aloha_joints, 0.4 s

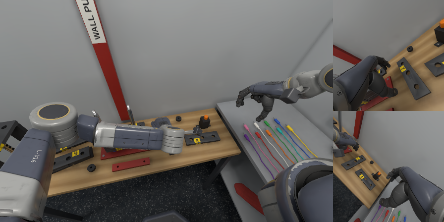R joints 103 89 -69 115 100 -73 -2, 372 -373 1052, 0 1 -100, 97 26 0, 63, tips 16 7 125, 24 86 126, 6 86 126, -10 40 66, -22 39 59. L joints -5 80 -105 91 34 -88 104, 463 -84 866, 16 7 -99, -99 0 -16, 69, tips 15 -5 125, 24 -89 126, 7 -88 126, -10 -40 66, -22 -39 60. Torso joints 556. Base. Head -12 48. Camera 110 -19 1416, 66 -14 -74, -22 -98 0
[-0.084, 1.390, -1.839, 1.580, 0.594, -1.539, 1.814, 0.72, 0.015, -0.005, 0.125, 0.024, -0.089, 0.126, 0.007, -0.088, 0.126, -0.010, -0.040, 0.066, -0.022, -0.039, 0.060, 1.804, 1.545, -1.201, 2.006, 1.738, -1.270, -0.040, 0.66, 0.016, 0.007, 0.125, 0.024, 0.086, 0.126, 0.006, 0.086, 0.126, -0.010, 0.040, 0.066, -0.022, 0.039, 0.059, 0.556, 0.000, 0.000, 0.000, -0.217, 0.832]

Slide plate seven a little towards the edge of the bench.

[-0.177, 1.318, -1.864, 1.268, 0.515, -1.303, 1.792, 0.71, 0.015, -0.004, 0.125, 0.024, -0.089, 0.126, 0.007, -0.088, 0.126, -0.010, -0.040, 0.066, -0.021, -0.039, 0.059, 1.804, 1.546, -1.200, 2.007, 1.739, -1.270, -0.039, 0.66, 0.015, 0.007, 0.125, 0.024, 0.086, 0.126, 0.006, 0.086, 0.126, -0.010, 0.040, 0.066, -0.021, 0.039, 0.059, 0.556, 0.000, 0.000, 0.000, -0.217, 0.832]
